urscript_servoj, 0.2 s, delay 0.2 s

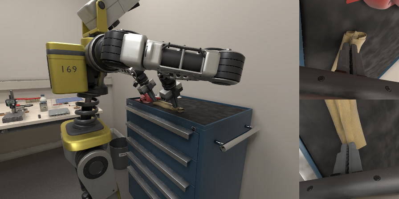R joints 78 43 -90 130 -132 79 3, 412 -92 433, 49 15 -86, 87 -8 49, 2. L joints 84 45 -97 131 -131 74 5, 414 104 433, 50 -15 -85, 87 9 49, 2. Torso joints 482. Base. Camera -117 -626 614, 55 81 -20, 83 -56 0
servoj([1.3549, 0.7515, -1.5757, 2.2718, -2.3056, 1.3796, 0.0505]) # right
rq_move(249) # right
servoj([1.4642, 0.7911, -1.6939, 2.2824, -2.2879, 1.2974, 0.0833]) # left
rq_move(249) # left
set_torso([0.482])
set_base([0.000, 0.000, 0.0000])

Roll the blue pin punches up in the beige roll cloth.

servoj([1.3462, 0.7574, -1.5811, 2.2844, -2.3259, 1.3785, 0.0598]) # right
rq_move(246) # right
servoj([1.4591, 0.7886, -1.7000, 2.2937, -2.3057, 1.3087, 0.0952]) # left
rq_move(245) # left
set_base([0.000, 0.000, 0.0004])
